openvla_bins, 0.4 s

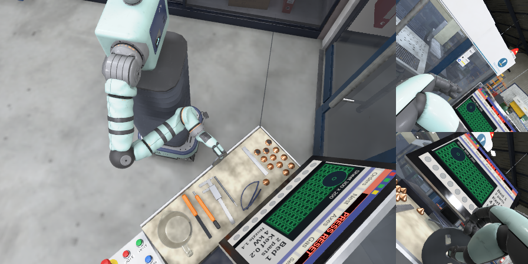R 83 90 1086, 42 72 55, 49 33 -81, 16, tips 13 32 105, 19 56 81, 4 66 88. L 132 -494 829, -15 90 -41, -98 -19 -8, 81, tips 13 10 103, 18 -89 104, 3 -89 105. Camera 1111, 0 -34 -94

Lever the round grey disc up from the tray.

127 128 122 133 123 130 48 128 128 128 128 128 128 128 128 128 129 129 128 128 128 128 255 128 128 128 128 128 128 128 128 128
